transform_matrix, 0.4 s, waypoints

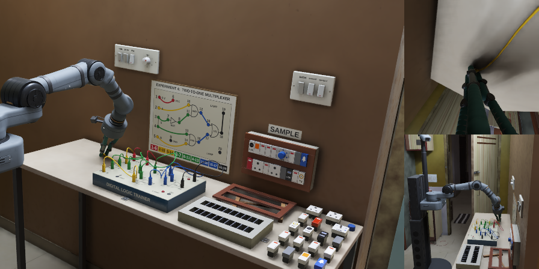R 732 135 20, 16 49 -86, -27 -81 -52, 15. Base. Camera -688 -1132 682, 84 46 -28, 49 -87 7
matrix: 0.951 -0.267 0.158 0.732 -0.310 -0.815 0.490 0.135 -0.002 -0.515 -0.857 0.020; gripper: 0.015
base: 0.000 0.000 0.000

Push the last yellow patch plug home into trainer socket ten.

matrix: 0.951 -0.267 0.158 0.732 -0.310 -0.815 0.490 0.135 -0.002 -0.515 -0.857 0.025; gripper: 0.000
